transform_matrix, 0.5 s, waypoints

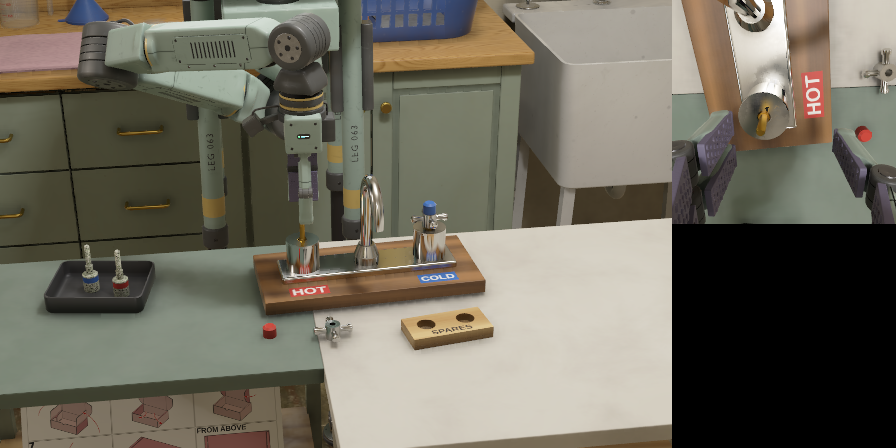R 607 -1 157, 0 0 -100, 100 -5 0, 70. Camera 2087 -123 838, -89 10 -44, 12 99 -2
matrix: 0.045 0.999 0.002 0.607 0.999 -0.045 0.000 -0.001 0.000 0.002 -1.000 0.157; gripper: 0.070

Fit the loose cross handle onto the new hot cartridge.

matrix: -0.013 1.000 -0.001 0.714 1.000 0.013 -0.004 0.020 -0.004 -0.001 -1.000 0.127
